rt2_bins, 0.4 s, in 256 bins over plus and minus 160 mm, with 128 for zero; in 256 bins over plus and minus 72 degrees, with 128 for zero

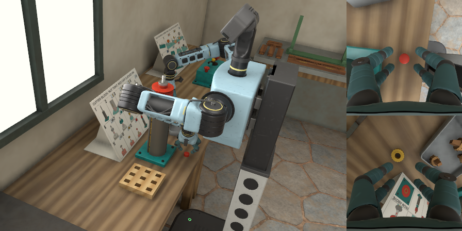R 432 -334 105, -1 1 -100, -82 58 1, 39, tips 18 -27 131, 19 27 131, -19 27 131, -19 -27 131. L 207 -75 53, 4 -42 -91, -99 -11 0, 39, tips 19 27 131, 19 -27 131, -19 -28 131, -19 27 131. Base. Camera -81 1073 954, 26 -80 -53, -92 -37 11

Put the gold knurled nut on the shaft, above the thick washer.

0 131 118 99 127 127 124 167 128 128 128 128 128 128 128 128 128 128 128 128 128 128 128 128 128 128 166 128 128 128 128 128 128 128 128 128 128 128 128 128 128 128
